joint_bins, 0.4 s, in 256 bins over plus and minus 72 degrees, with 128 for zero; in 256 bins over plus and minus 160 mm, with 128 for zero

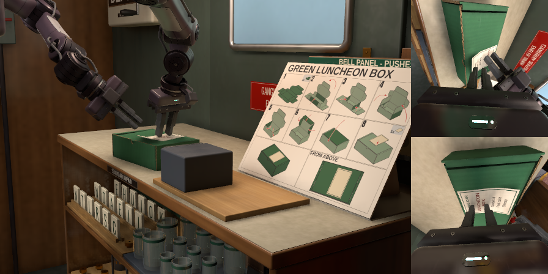R joints 77 21 -101 71 -55 9 42, 533 -8 930, -2 38 -92, -99 -15 -4, 22. L joints 67 32 -112 115 -9 -67 34, 450 -8 960, 71 -21 -67, 70 10 71, 8. Torso joints 857. Base. Camera -71 -1217 1161, 51 84 -18, 85 -52 0

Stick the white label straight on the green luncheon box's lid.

130 134 129 140 127 125 133 51 147 151 109 150 140 133 122 94 128 128 128 128
